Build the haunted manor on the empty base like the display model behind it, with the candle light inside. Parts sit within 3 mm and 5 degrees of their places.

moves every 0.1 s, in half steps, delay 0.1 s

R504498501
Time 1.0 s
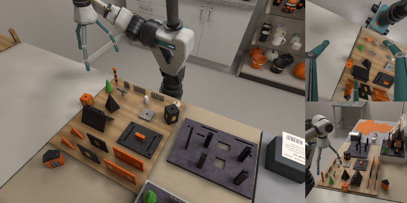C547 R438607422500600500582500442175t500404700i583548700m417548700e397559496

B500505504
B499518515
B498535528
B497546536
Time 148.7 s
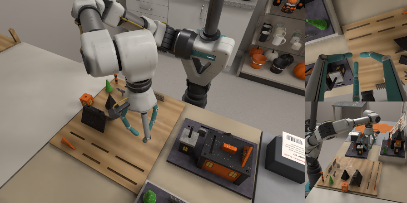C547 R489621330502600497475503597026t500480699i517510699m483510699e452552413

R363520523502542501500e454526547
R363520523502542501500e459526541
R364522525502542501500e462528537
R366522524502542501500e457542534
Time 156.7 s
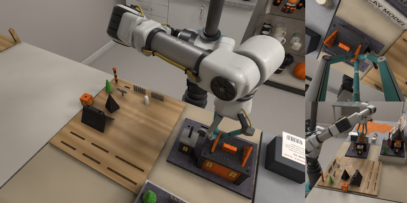C547 R550619328506600507411502545001t500489698i505503698m497503699e481557384

hold
R502498501
hold
hold
R502500501
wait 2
R500500502
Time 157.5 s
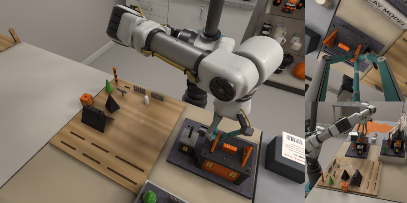C547 R549619328506600507411502545001t500489698i505503698m497503699e481558384

R497502503498498499500
R497502503497498497500m517489492e485502506
R499502502
R500504502
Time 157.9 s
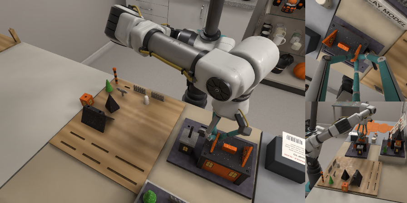C547 R549620328507600506410504544001t500489698i505503698m497503699e479558385

R502508501
R502510500
R501508498
R502506500497500503500
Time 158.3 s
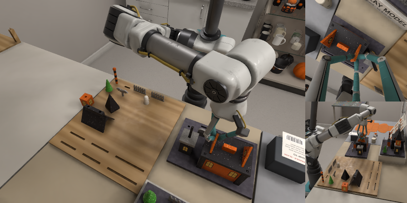C547 R549621328507600506410504544001t500489698i505503698m497503699e478558385

R505506505489500505500
R506508509485500508500
R507508511487500505500
R506508507493500504500
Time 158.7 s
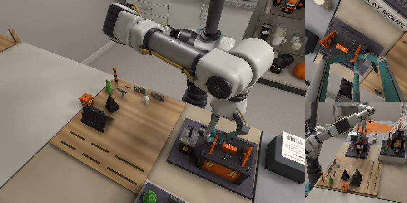C547 R549622328505600501410504544001t500489698i505503698m497503699e478557386

hold
hold
hold
R502500501t500507498i491495497m510494496
Rt500501500i499499500m501499500
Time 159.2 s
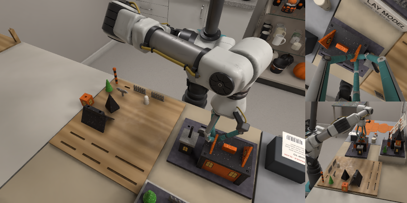C547 R549623329504600498410504544003t500488699i506504699m496503699e477556387

Rt500499500i501500500m499500500
Rt500499500i501501500m499501500
Rt500498499i502501499m498501499
Rt500498500m498501500
Rt500497500i503501500m496501500
Ri504502500m495503500
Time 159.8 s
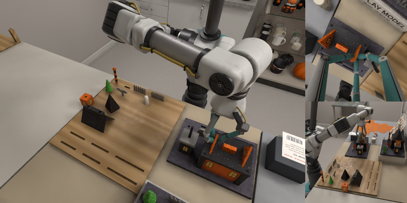C547 R549624329504600498410504544008t500485699i508505698m494505699e477556387

Ri504503501m493503500
Rt500501500i503502501
Rt500500501i502501501m496501501
hold
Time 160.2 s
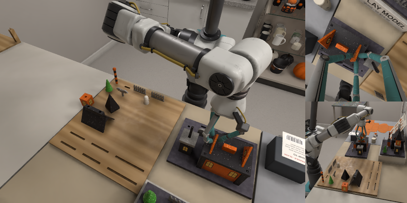C547 R549624329504600498410504544018t500484699i513507699m487508699e477556387

hold
Ri501501500
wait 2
R502482501
R502464501t500497500i503501500m498502500
R504442501t500492500i507504500m493504500
R501430504498502500500t500491500i508505500m492505500
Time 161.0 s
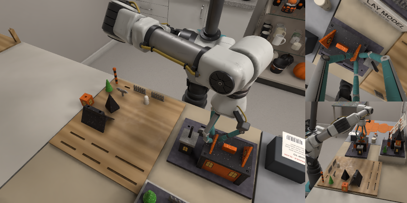C547 R549623329504600498410504544020t500483700i514508699m486508700e478555387

R480432511500510502500
R455444520500520502500e478474535
R429464530502532500500
R411482539502538500500
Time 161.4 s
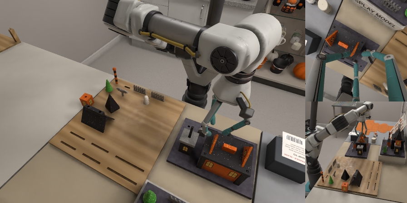C547 R546611330503600498412504548039t500474700i522513699m478513700e478551390

R399498542502544500500
R396506545502546501500
R398512545502546501500e424504567
R398514545502546501500e429504570
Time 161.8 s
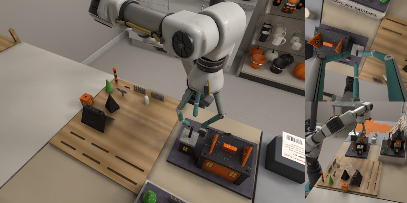C547 R532609335504600498424504565039t500474700i522513699m477513700e465550400

R398516545502546501500
R397518543502546501500
R397520543502546501500
R397520543502544501500
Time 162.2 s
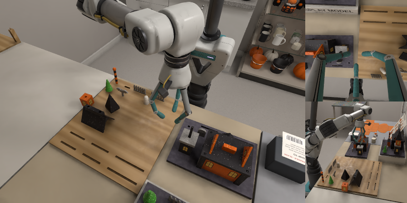C547 R514612343503600498444503583039t500474700i522513699m477513700e453551412

R398520545502544501500e445520574
R398520545502546501500e449520575
R398522545502546501500e451522576
R398522545502546501500
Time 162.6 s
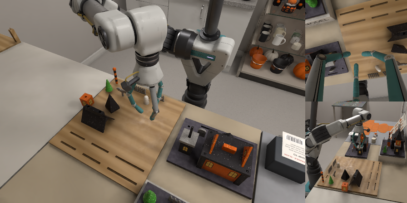C547 R494616350502600499470502595039t500474700i522513699m477513700e443554425

R398522545502546501500
R396522545503546503500
R398524545503546503500
R397524543500544502500e468532570
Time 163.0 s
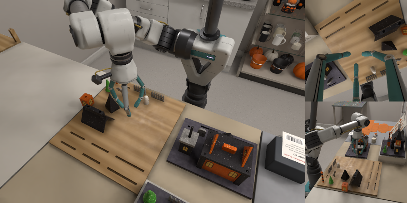C547 R476620358502600499496501600039t500474700i522513699m477513700e436559437

R397524543500546502500
R395524543500546502500
R400526544500546502500
R403530541500542502500
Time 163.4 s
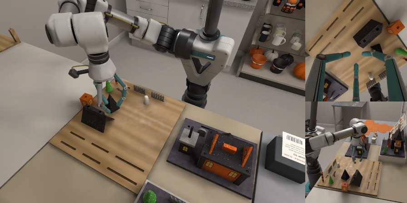C547 R459625365501600499523500597039t500474700i522513699m477513700e430564449

R418528535500536502500
R437526528500528502500e489526536
R461518518502518501500
hold
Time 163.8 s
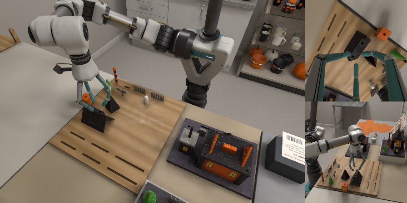C547 R443630371501600500544500590039t500474700i522513699m477513700e427570458

hold
R502498501500500502500
hold
hold
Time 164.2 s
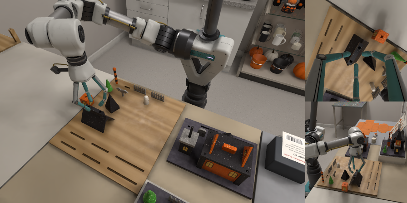C547 R441631372500600500547500588039t500474700i522513699m477513700e427571459

R504514499499500502500
R506530499t500503500i498499500m503498500
R504542501t500506500i496497500m505497500
R504540501
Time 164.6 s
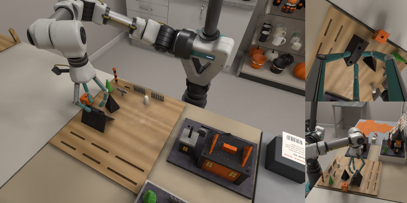C547 R441633372499600500547500588038t500475700i522513699m478513700e427571459

R504528501t500501500i500499500m501499500
Rt500505499i495497499m506496498
Rt500501500i498499500m501500500
R502498501t500502500m502499500
